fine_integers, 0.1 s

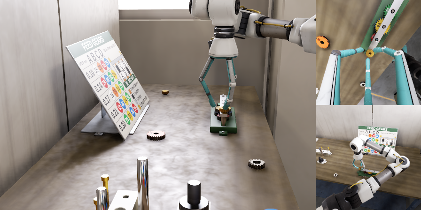R 344 -399 983, 0 0 -100, -67 74 0, 37, tips 0 -25 200, 21 13 199, -22 11 199. Base. Camera 1200 429 1324, -57 -77 -28, -80 60 -1
34427,-39873,98313,11227,-29322,0,3658,0,-2474,19994,2086,1299,19938,-2224,1085,19932,0,0,0

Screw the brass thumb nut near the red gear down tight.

34335,-39778,98396,11227,-29324,4,3714,0,-2489,19991,2101,1336,19963,-2217,1205,19910,-12,-21,0
